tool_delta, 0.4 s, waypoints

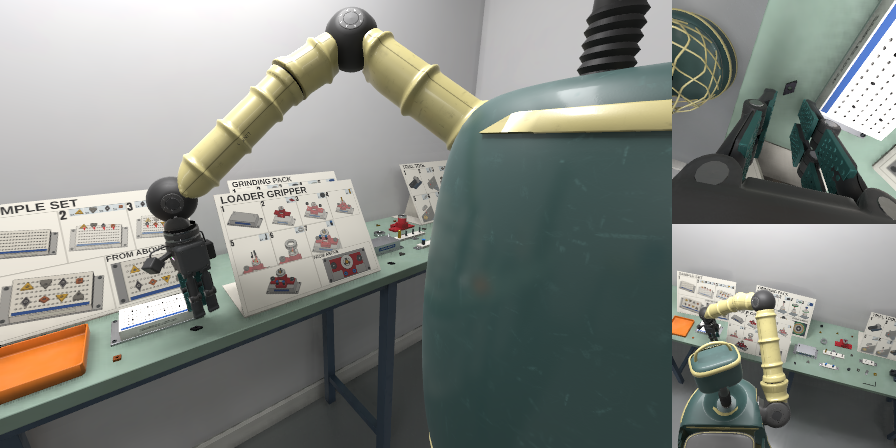R -296 338 574, 7 100 6, -69 1 73, 28. Base. Camera 1276, -1 28 96, 100 2 0

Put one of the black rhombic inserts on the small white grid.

R506502540500500497494 B500500500
